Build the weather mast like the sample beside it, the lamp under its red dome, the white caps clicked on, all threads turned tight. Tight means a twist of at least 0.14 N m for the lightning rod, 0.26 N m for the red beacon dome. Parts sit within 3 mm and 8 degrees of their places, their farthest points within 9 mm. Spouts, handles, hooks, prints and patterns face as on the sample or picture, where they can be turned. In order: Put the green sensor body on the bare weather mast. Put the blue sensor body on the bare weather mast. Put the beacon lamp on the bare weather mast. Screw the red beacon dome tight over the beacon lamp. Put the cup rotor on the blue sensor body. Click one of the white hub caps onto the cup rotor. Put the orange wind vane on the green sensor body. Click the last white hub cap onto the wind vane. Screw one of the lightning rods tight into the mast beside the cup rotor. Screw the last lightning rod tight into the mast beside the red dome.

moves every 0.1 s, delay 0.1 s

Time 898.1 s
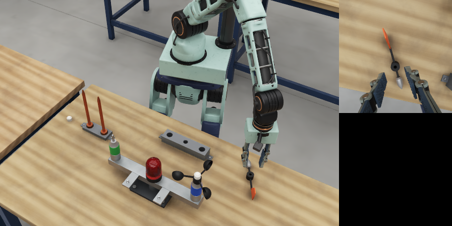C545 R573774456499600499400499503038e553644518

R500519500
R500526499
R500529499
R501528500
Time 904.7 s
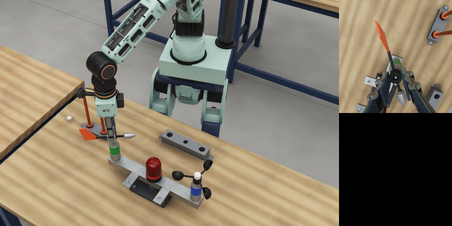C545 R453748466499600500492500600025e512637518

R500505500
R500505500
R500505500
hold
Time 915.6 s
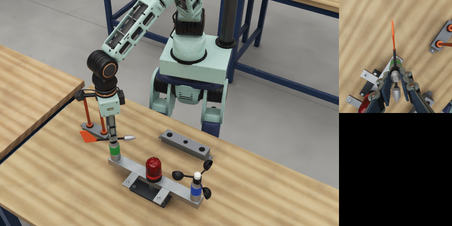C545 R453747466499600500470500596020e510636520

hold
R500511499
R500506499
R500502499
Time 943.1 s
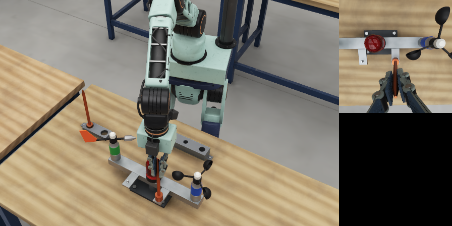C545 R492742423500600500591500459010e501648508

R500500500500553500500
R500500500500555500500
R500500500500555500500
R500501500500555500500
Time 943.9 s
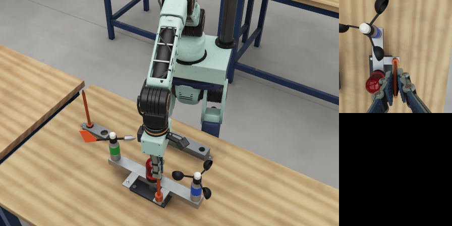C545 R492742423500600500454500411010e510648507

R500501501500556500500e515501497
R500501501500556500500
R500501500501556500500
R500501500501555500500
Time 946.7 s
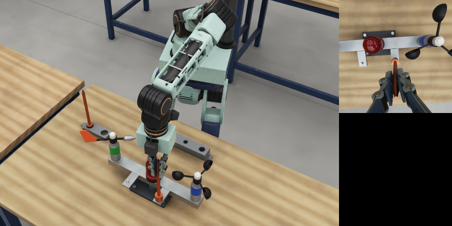C545 R492742423499600499594500466011e536659499

R499502500501500499512
hold
hold
hold
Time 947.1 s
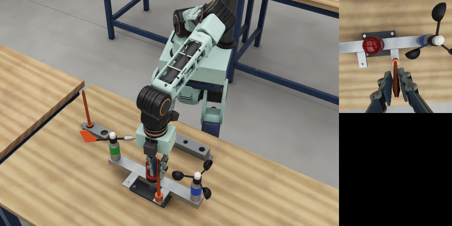C545 R492742423500600500594500466023e536659499

hold
R500500500500494500500
R500500500500486500500
R500500500499470501500
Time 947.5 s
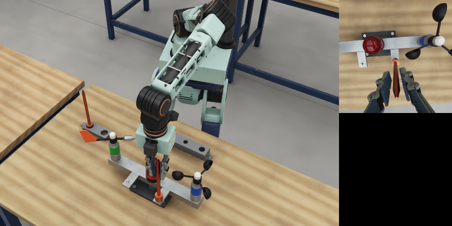C545 R492742423500600500596500472023e535659499

R500500500499454500500
R500500500500447500500e493494503
R500500500499446500500
R501500500499458500500
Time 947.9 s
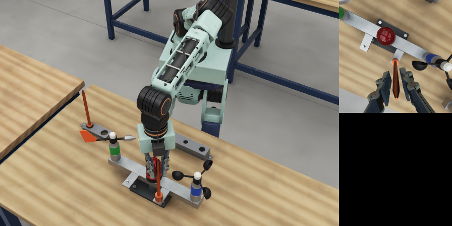C545 R492742423500600500592500538023e532655500

R500499500500473500500
R500500500500487500500
R500501500500496500500
hold
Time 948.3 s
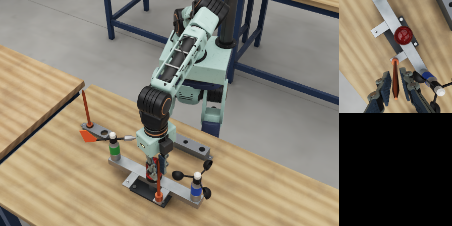C545 R492742423500600500573500568023e531654501

R500500500500500500500
hold
R500500500500500500477
hold
hold
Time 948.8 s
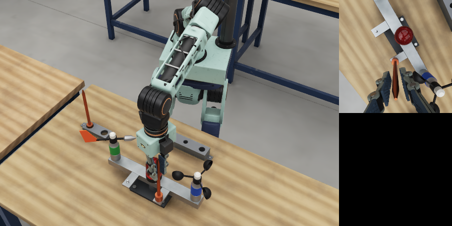C545 R492742423500600500573500568019e531654501

hold
hold
hold
R500500500500501500500
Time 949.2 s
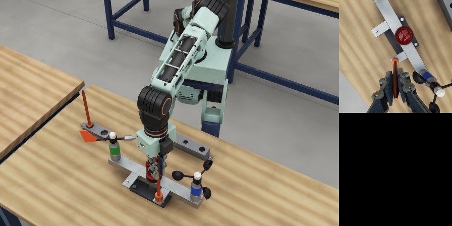C545 R492742423500600500573500568010e531654501

R500500500500515500500
R500500500500532500500
R500500500501532500500
R500500500501522500500
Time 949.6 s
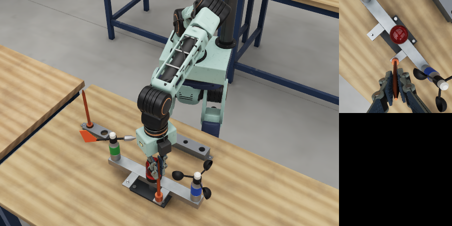C545 R492742423500600499590501544011e532656500

R500500500500517500500
R500500500500515500500
R500500501500514500500
R500500501500515500500
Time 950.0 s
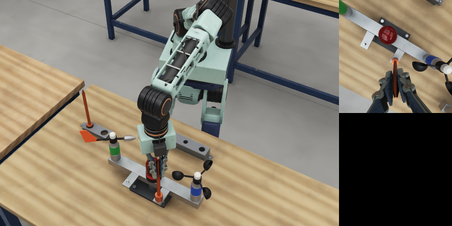C545 R492742423500600500598500520011e533656500

R500500500500515500500
R500500500501514500500
R500500500501515500500
R500500500500515500500e505505498
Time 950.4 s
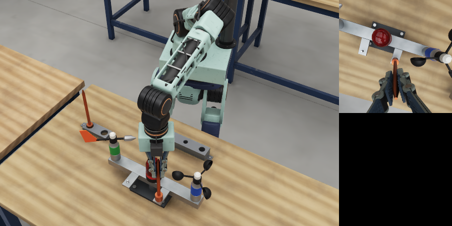C545 R492742423500600500600500498011e534657499

R500500501500515500500
R500500501500514500500
R500500501500510500500
hold
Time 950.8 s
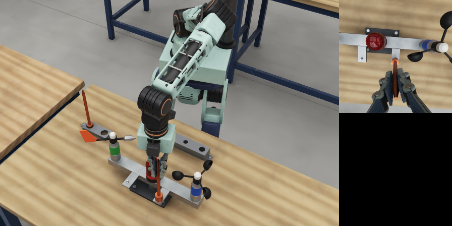C545 R492742423500600499597500477011e536659499

hold
R499500500500500500528
hold
R500500500
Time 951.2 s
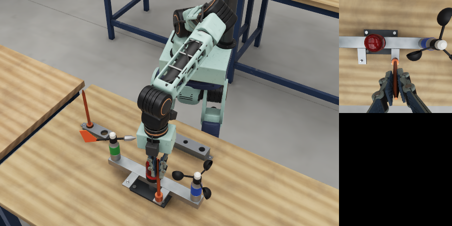C545 R492742423500600499597500475017e536659499

hold
hold
hold
hold
R500500500500497500500
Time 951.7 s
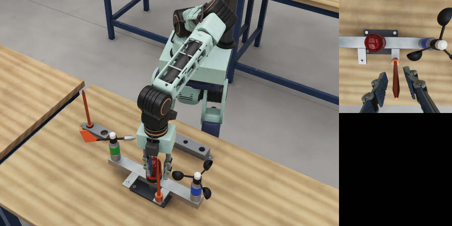C545 R492742423499600499597500475039e536659499

R500501500498493500500
R500501500496487501500
R501500500494481502500
R501499500492477501500
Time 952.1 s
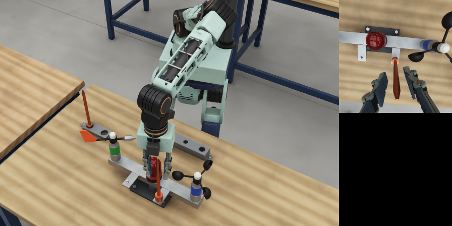C545 R492742423499600495599501490039e537655502

R500500501491474500500
R499500501491473499500
R500500501491473498500
R500500500491474496500
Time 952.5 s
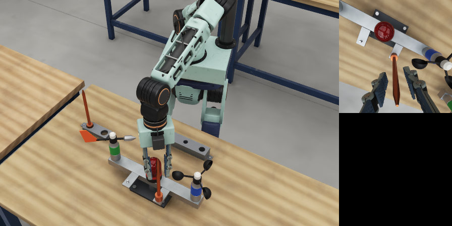C545 R492742423504598483596502529039e533647508

R500500500492474496500
R499500500492473495500
R500500500493473494500
R499501500494474494500
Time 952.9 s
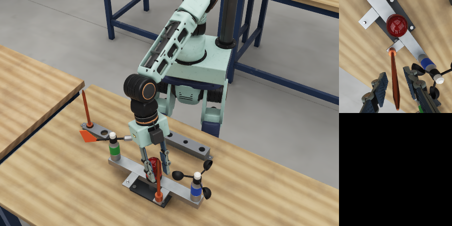C545 R492743424519595476577501564039e522644510

R500501500494475493500e476509492
R499501500495475493500
R499502499495475493500
R499503499496475492500
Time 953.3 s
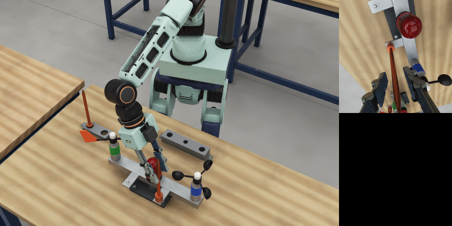C545 R491743424537591479547501588039e511649505

R499504500497475491500
R499505500498476492500
R499507499499476492500
R500511498500477492500
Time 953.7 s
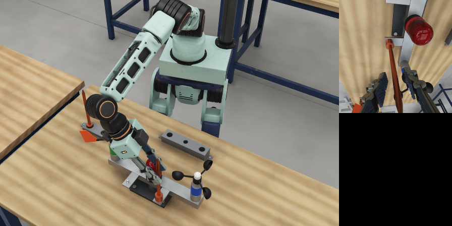C545 R491745423553585493511501599039e499663498

R499517499500478492500
R499524500500484493500
R500530500501492496500
R501533500
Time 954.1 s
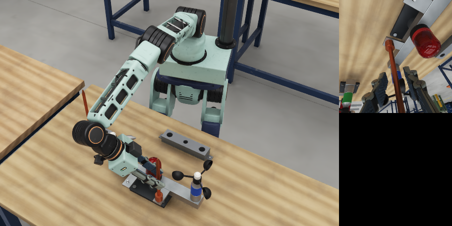C545 R491754423561578510483500599039e490684492

R501534500
R500532500
R500529500500500500500
R500521499
